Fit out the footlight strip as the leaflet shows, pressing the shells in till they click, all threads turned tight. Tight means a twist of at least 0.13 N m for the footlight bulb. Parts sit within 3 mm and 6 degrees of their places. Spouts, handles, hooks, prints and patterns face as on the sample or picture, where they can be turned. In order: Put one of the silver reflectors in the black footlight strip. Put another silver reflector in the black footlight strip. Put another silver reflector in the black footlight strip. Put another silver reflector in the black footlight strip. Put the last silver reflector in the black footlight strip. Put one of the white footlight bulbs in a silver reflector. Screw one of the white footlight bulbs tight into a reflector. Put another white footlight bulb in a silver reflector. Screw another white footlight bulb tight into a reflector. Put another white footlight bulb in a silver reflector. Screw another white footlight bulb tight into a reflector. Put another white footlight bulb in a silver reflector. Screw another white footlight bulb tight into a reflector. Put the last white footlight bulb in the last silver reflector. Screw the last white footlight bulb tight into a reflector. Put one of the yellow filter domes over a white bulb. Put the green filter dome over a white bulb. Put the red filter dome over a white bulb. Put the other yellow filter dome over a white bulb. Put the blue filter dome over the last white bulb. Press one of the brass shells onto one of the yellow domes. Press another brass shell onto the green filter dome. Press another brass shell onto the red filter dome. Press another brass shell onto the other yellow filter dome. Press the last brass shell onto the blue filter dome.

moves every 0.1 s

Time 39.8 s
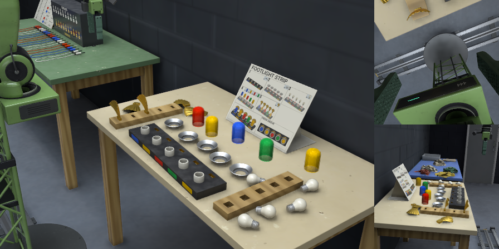C527 R406633706500600500545500411104e340480674

hold
R500501500
R500504500e500505500
R500509500e499510500
R500513500e499514499
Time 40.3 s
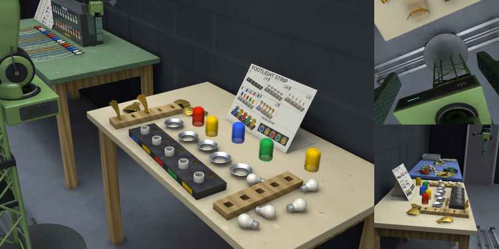C527 R406635706500600500545500411104e340482674

R500517500e499518500
R500521500e501520500
R500525500e504521502
R500525500e505521502
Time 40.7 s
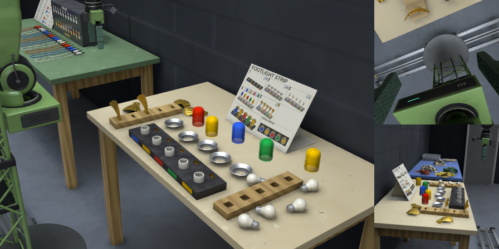C527 R406645706500600500545500411104e341491675

R500523500e503521501
R500521500e501520500
R500519500e498520499
R500519500e498520499
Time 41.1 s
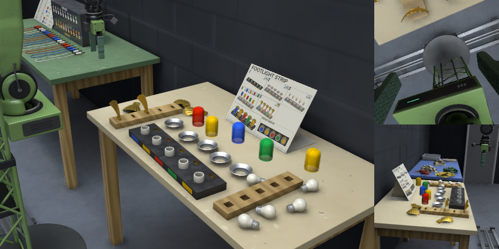C527 R406654706500600500545500411104e342500675

R500520500e500520500
R500520500e500520500
R500520500e500520500
R500519500e500520500
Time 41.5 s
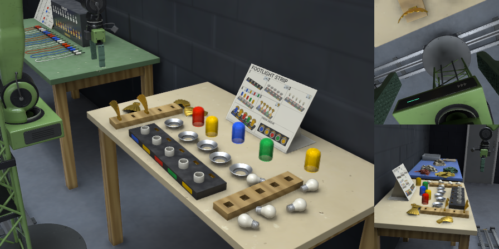C527 R406663706500600500545500411104e342509675

R500519501e499520500
R500519500e499520499
R500520500e500520500
R500520500e500520500
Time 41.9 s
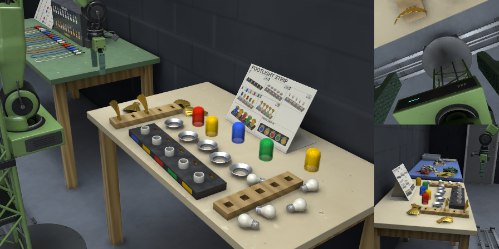C527 R406672706500600500545500411104e342518675

R500520500e500520500
R500519500e499520499
R500520500e499520500
R500520500e500520500
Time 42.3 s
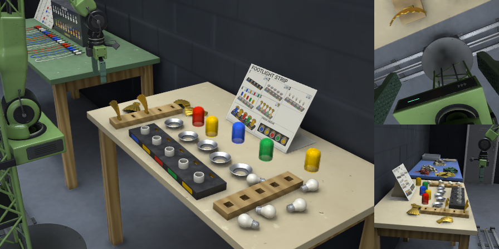C527 R406681706500600500545500411104e342526675

R500521500e501520500
R500520500e499520500
R500520500e500520500
R500519500e499520500
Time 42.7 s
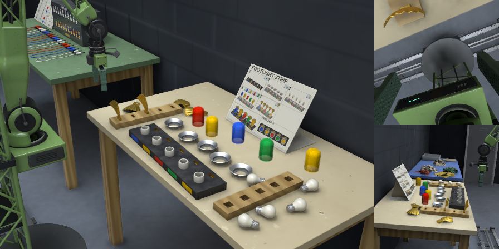C527 R406690706500600500545500411104e342535675

R500520500e499520500
R500519500e499520499
R500517500e497520498
R500513500e494519497
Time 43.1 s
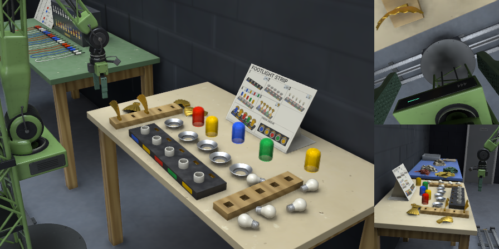C527 R406698706500600500545500411104e341544675

R500509500e496513498
Re499506500
hold
hold
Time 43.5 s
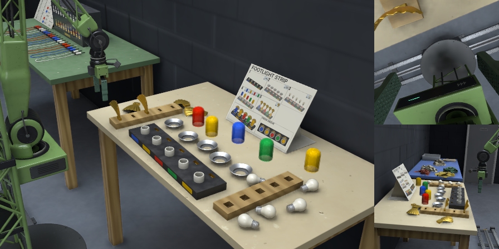C527 R406700706500600500545500411104e340548674

hold
R500501500
hold
R509503502
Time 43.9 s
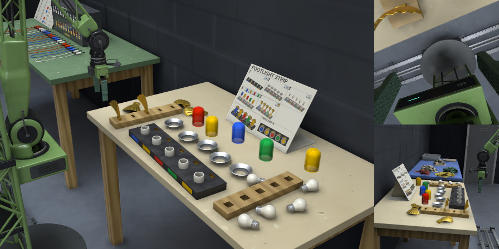C527 R406700706500600500545500411104e340548674

R521506505500501500500
R536511509500502500500
R548514512500503500500
R556516515500503500500
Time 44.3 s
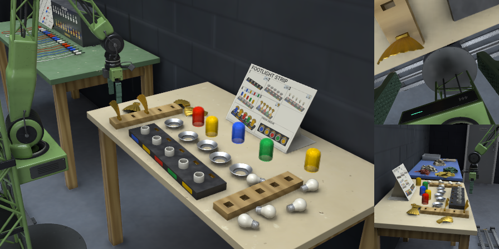C527 R424705710499600500542500409104e356550681

R558517515500503499500
R558516514500503499500
R558517515500503500500
R558517515500503499500
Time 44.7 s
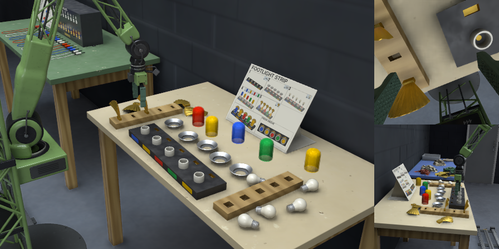C527 R449712717499600500538500407104e382556690

R558517515500503499500
R557519514501503499500
R555524514501503499500
R549531513500502499500
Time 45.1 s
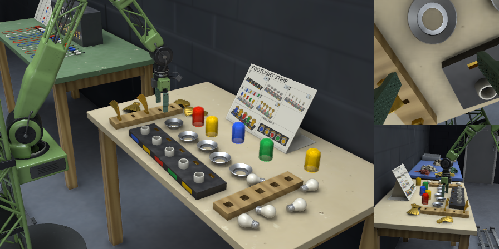C527 R471720722499600500534500406104e404566697

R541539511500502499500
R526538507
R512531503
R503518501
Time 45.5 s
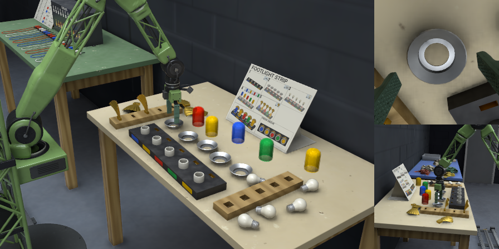C527 R484737725500600500532500405104e422577703

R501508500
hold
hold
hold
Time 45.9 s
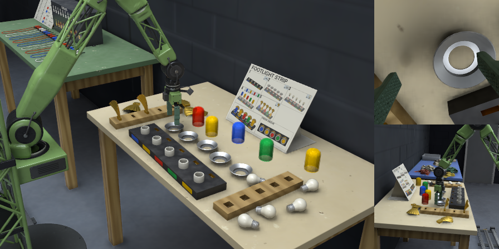C527 R484738725500600500532500405104e424578703

hold
hold
R501498493500505500500
R502495485500510500500
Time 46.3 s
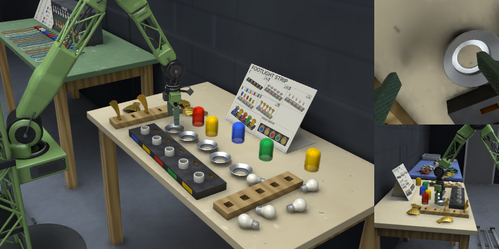C527 R484737723500600500527500404104e423578702

R503493477500514500500
R503494476500516500500
R502500481500513500500
R501506490499507500500
